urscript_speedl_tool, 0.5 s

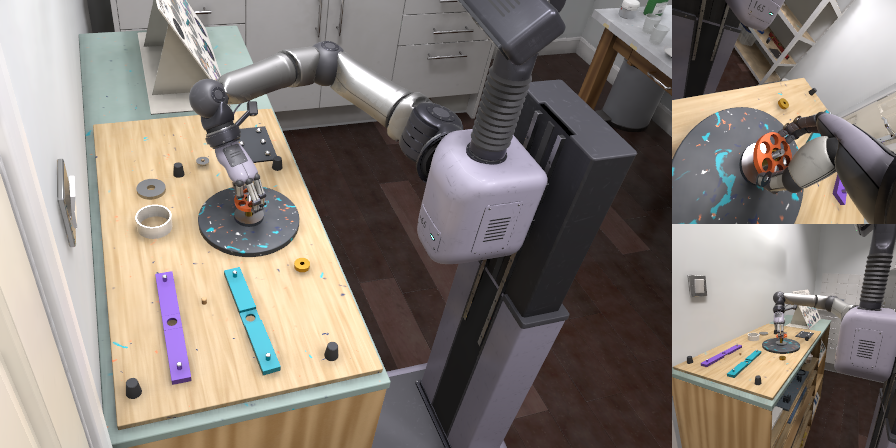R -92 822 961, 9 99 6, 55 0 -84, 52, tips 12 7 105, 20 71 105, 5 72 105, -8 36 47. Base. Camera 898, 6 67 74, 100 -9 0

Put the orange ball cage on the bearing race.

speedl(in_tool([-0.005, -0.002, 0.032, 0.00, -0.22, 0.00]), a=5)
rq_move(137)
set_thumb([0.000, 0.000, 0.000])
set_index([0.000, 0.000, 0.000])
set_middle([0.000, 0.000, 0.000])
set_ring([0.000, 0.000, 0.000])
set_base([0.000, 0.000, 0.000])
